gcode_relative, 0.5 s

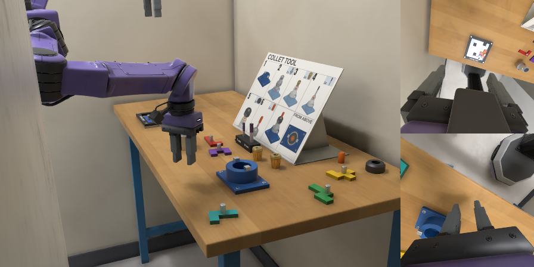R 348 -446 939, 0 0 -100, -56 83 0, 32. L 541 240 1273, 0 0 -100, 0 -100 0, 94. Base. Camera -38 -1352 1333, 41 85 -32, 89 -44 -4

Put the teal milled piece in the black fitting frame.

T1 G91 G1 X7.1 Y-130.0 Z-6.1 A0.0 B0.4 C12.6 S31.7
